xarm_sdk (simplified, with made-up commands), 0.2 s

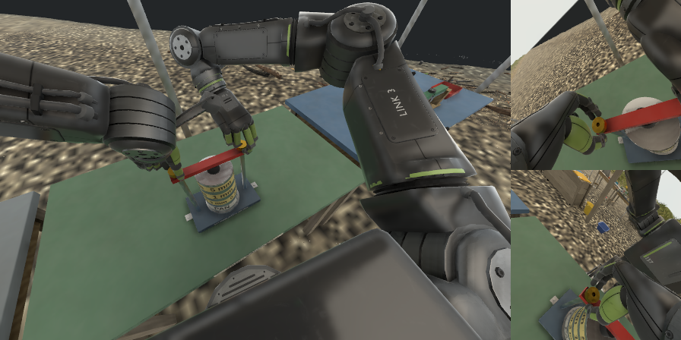R 416 -119 978, -1 0 -100, -92 -40 1, 35, tips 15 21 124, 24 72 125, 7 72 126, -10 40 66, -22 39 60. L 390 53 980, 1 -1 -100, -92 -39 -1, 34, tips 15 -23 124, 23 -70 126, 6 -72 126, -10 -40 66, -22 -39 60. Base. Head -22 52. Camera 91 -29 1292, 57 -23 -79, -38 -93 0
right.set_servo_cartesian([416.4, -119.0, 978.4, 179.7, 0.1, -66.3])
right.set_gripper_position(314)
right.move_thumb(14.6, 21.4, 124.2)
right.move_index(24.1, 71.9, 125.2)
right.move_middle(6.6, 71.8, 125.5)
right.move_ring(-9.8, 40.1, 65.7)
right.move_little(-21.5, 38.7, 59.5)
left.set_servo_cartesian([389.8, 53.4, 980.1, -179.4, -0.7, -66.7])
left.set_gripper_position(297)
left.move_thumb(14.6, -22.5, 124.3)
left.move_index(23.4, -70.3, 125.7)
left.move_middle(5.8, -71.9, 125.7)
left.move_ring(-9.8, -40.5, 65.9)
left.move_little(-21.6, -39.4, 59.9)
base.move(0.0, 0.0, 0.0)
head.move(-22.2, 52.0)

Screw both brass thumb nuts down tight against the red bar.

right.set_servo_cartesian([418.0, -118.8, 977.0, 179.7, 0.1, -64.8])
right.set_gripper_position(259)
right.move_thumb(14.7, 25.1, 124.1)
right.move_index(24.0, 68.3, 125.1)
right.move_middle(6.5, 67.1, 125.3)
right.move_ring(-9.8, 40.1, 66.7)
right.move_little(-21.3, 38.6, 59.5)
left.set_servo_cartesian([391.3, 53.7, 978.9, -179.7, -0.3, -64.9])
left.set_gripper_position(241)
left.move_thumb(14.6, -25.9, 124.2)
left.move_index(23.4, -67.2, 125.7)
left.move_middle(5.8, -66.6, 125.6)
left.move_little(-21.5, -39.4, 60.0)
head.move(-22.0, 52.0)
